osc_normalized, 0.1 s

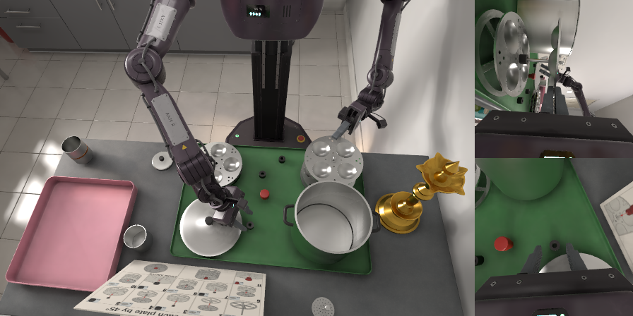R 610 -45 56, 13 48 -87, 97 -26 0, 45. L 328 231 125, 80 -61 0, -1 0 100, 2. Base. Camera 896 27 996, -47 -11 -88, -10 99 -7

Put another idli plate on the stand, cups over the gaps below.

[0.001, 0.011, -0.046, 0.011, -0.004, -0.012, 0.18, 0.001, 0.000, -0.079, 0.000, 0.000, 0.000, 0.99, 0.000, 0.000, 0.000]
